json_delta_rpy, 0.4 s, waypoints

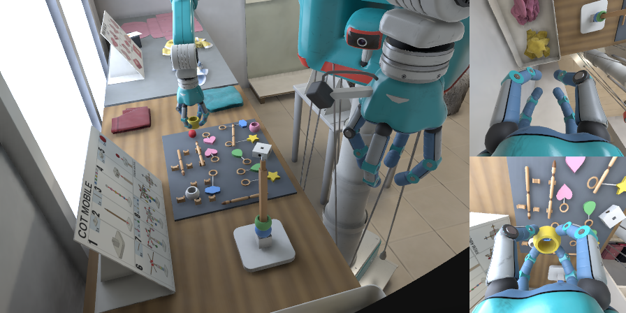R 381 -397 194, 0 0 -100, -29 96 -1, 38, tips 0 -27 122, 25 0 122, 0 24 122, -26 0 122. L 604 256 495, 0 0 -100, 0 -100 0, 30, tips 0 22 123, 22 0 123, 0 -22 123, -22 0 123. Base. Camera 946 348 771, -55 -56 -62, -68 73 -6

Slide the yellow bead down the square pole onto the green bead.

{"right": {"position": {"x": 42.0, "y": 131.9, "z": 81.7}, "rotation": {"roll": 0.2, "pitch": 0.2, "yaw": 20.4}, "grip": 0.19, "thumb": {"thumb_x": 0.0, "thumb_y": 6.3, "thumb_z": -1.7}, "index": {"index_x": -10.0, "index_y": -1.0, "index_z": -3.0}, "middle": {"middle_x": 0.0, "middle_y": -10.2, "middle_z": -3.9}, "ring": {"ring_x": 11.0, "ring_y": -1.0, "ring_z": -4.0}}, "left": {"position": {"x": 0.0, "y": 0.0, "z": 0.1}, "rotation": {"roll": 0.0, "pitch": -0.1, "yaw": 0.0}, "index": {"index_x": 0.3, "index_y": 0.0, "index_z": 0.1}, "middle": {"middle_x": 0.0, "middle_y": -0.5, "middle_z": -0.3}, "ring": {"ring_x": -0.3, "ring_y": 0.0, "ring_z": 0.1}}}
